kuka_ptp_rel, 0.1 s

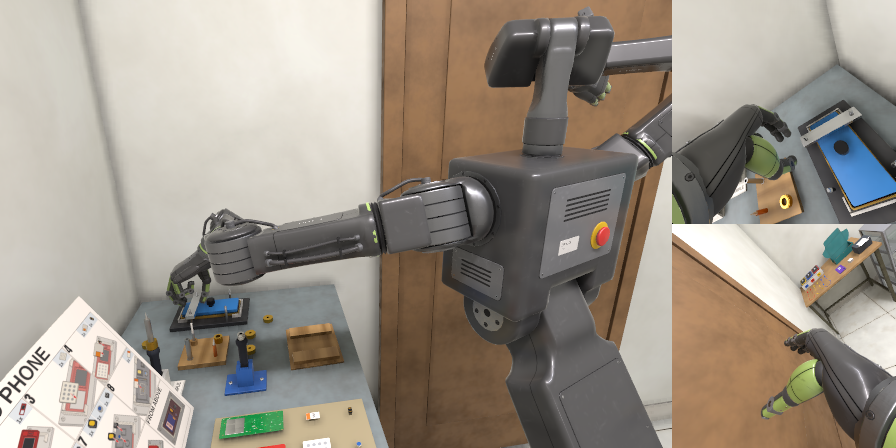R joints 34 144 30 141 -81 115 15, 216 -383 586, 82 -55 -14, -57 -80 -20, 96, tips 15 -12 123, 21 106 124, 4 106 125, -13 107 122, -28 104 102. L joints 69 60 -77 75 43 -79 92, 550 525 96, 5 0 -100, -34 -94 -2, 30, tips 15 -24 124, 24 -69 125, 6 -70 125, -10 -40 62, -22 -39 56. Torso joints 433. Base. Camera -399 637 578, 83 -46 -32, -49 -87 -2

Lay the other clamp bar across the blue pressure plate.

L: PTP_REL {A1 -0.30, A2 0.91, A3 0.10, A4 1.30, A5 0.04, A6 -0.17, A7 0.37}
L: GRIP(30.6)
